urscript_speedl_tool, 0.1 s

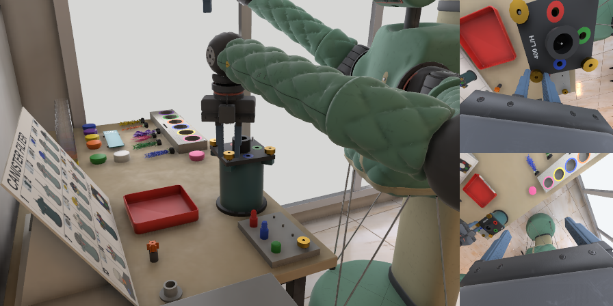R -63 22 1179, 0 100 0, -2 0 100, 110. L -5 312 798, 0 100 0, 99 0 -10, 25. Base. Camera 481, 0 37 93, 100 1 0

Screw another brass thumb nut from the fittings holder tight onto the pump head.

speedl(in_tool([0.000, 0.000, 0.000, 0.00, 0.00, 0.00]), a=5) # right
rq_move(0) # right
speedl(in_tool([0.000, 0.000, 0.000, 0.01, 0.01, 2.07]), a=5) # left
rq_move(206) # left
set_base([0.000, 0.000, 0.00])
